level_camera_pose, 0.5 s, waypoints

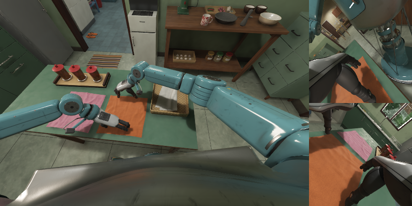R -166 517 353, 0 100 0, -100 0 10, 95, tips 15 -9 124, 21 101 126, 4 102 126. L -195 517 160, 0 100 0, -99 0 10, 96, tips 15 9 124, 21 -102 125, 4 -102 126. Base. Camera 1348, 0 86 51, 100 0 0
R459629338500600500400500510095t500500500i500500500m500500500 L451629290500600500401500510096t500500500i500500500m500500500 B500500500

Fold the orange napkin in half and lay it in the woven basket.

R459638338500600500400500510095t500501500i500502500 L451638290500600500401500510095t500499500m500501500
